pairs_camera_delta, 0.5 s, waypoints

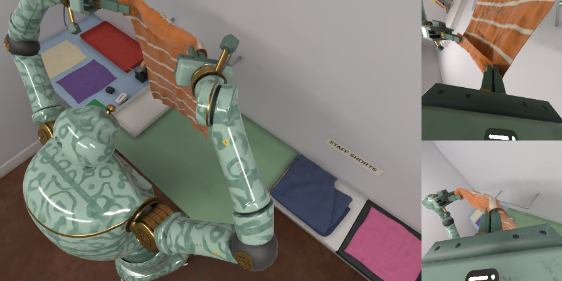R -37 -204 582, -24 -69 69, 93 4 36, 2. L -222 -346 660, 97 22 12, 5 -65 76, 2. Base. Camera 1129, -1 -51 -86

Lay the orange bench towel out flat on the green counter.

R: position x=+0 y=+0 z=+0 rotation rx=+0.1 ry=+0.0 rz=+0.1 grip=-2 | L: position x=+0 y=+0 z=+0 rotation rx=+0.1 ry=+0.2 rz=+0.0 grip=-2 | base forward=-19 left=-101 turn_left=-0.1
